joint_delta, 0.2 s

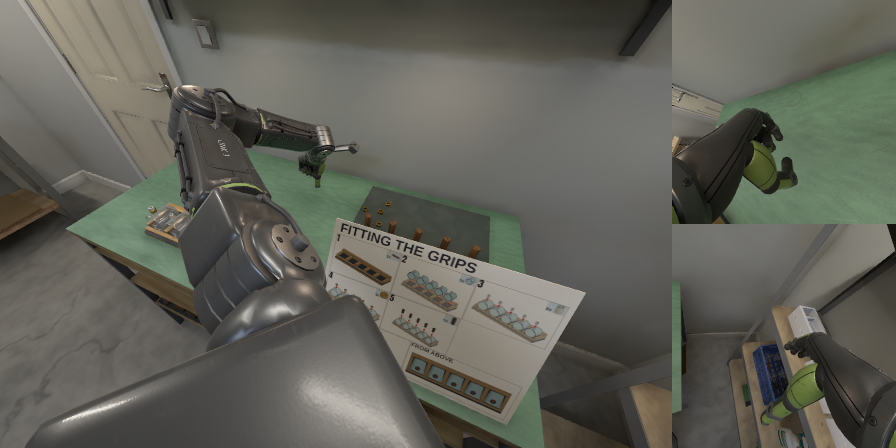R joints 124 40 -81 88 -93 97 -132, 507 -189 505, 0 0 -100, 100 0 0, 96, tips 15 -12 123, 21 106 124, 4 106 125, -13 107 122, -28 104 102. L joints 43 101 -72 85 60 -57 81, 269 734 106, -12 0 -99, -18 -98 2, 16, tips 17 -25 106, 17 -69 108, 6 -43 74, -10 -40 66, -21 -39 59. Torso joints 445. Base. Head 66 46. Camera 55 76 615, 28 63 -72, 91 -41 0

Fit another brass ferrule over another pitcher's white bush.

L515438549515452416552501t500500500i500500500m500500500r500500500l500500500 B500500500 E499500
